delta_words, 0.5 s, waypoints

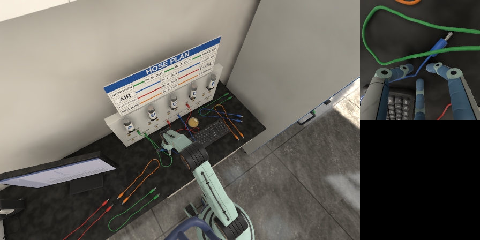R -67 1201 382, 1 100 -4, -16 4 99, 33, tips 0 -25 146, 21 12 146, -21 13 146. Base. Camera 1216, 1 89 46, 100 -1 0

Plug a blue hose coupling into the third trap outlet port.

R up 1 tipaway 0 close 8t500504500i496498500m503498500 B500500500
